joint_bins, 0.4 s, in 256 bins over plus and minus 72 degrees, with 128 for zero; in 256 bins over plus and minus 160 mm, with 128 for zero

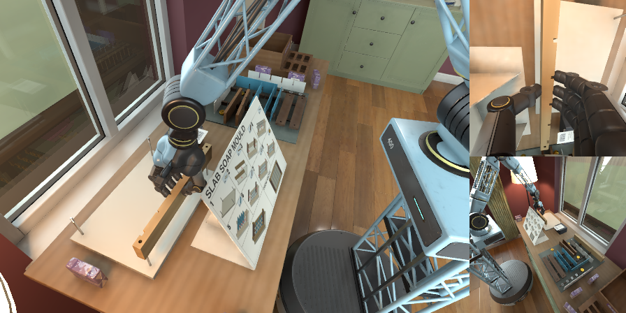R joints -10 37 -2 110 -3 25 27, 718 86 159, 15 -3 -99, 95 -26 15, 16, tips 0 -22 175, 30 17 178, 0 18 177, -30 18 177. Torso joints 602. Base. Camera 549 500 726, 4 -70 -72, -99 -12 6

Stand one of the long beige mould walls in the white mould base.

128 130 128 128 128 126 128 2 128 128 128 128 128 128 128 128 128 128 128 128 128 128 128 128
